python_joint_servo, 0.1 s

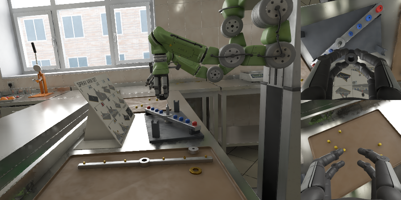R joints 15 -16 58 82 142 105 -116, 577 -351 147, 56 -24 -79, -39 -92 0, 34, tips 18 -25 147, 18 25 147, -18 25 147, -18 -25 147. L joints -10 -9 91 34 113 155 24, 510 121 162, 0 1 -100, 17 98 1, 12, tips 18 15 145, 18 -12 145, -18 -12 145, -18 13 145. Torso joints 734. Base. Camera 537 1016 327, 3 -98 -20, -100 -2 -7
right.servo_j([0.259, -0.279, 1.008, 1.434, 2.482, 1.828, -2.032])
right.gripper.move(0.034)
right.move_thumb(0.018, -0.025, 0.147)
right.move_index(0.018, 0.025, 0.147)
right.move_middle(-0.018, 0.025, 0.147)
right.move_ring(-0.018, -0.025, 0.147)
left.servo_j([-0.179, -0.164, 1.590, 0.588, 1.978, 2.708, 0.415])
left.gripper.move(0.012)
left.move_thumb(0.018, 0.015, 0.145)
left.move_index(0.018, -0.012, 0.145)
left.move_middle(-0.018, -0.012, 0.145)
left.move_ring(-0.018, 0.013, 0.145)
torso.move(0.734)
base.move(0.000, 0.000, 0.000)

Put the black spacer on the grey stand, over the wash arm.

right.servo_j([0.259, -0.280, 1.009, 1.435, 2.483, 1.828, -2.032])
right.move_thumb(0.018, -0.026, 0.147)
left.servo_j([-0.261, -0.192, 1.569, 0.636, 1.989, 2.706, 0.442])
left.gripper.move(0.000)
left.move_thumb(0.018, 0.012, 0.144)
left.move_index(0.018, -0.007, 0.143)
left.move_middle(-0.018, -0.007, 0.143)
left.move_ring(-0.018, 0.007, 0.143)
